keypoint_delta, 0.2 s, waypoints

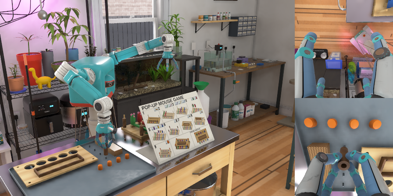R -220 631 1265, -1 100 0, -100 -1 6, 16, tips 0 -14 123, 14 0 123, 0 15 123, -15 0 123. L 141 399 2045, 0 100 0, -10 0 -99, 126, tips 0 73 123, 73 0 123, 0 -73 123, -73 0 123. Base. Camera 1625, -1 29 96, 100 2 0

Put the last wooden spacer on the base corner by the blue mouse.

R503470529485499501515499498t500510495i484500492m500485492r513500493 L500500500 B500500500
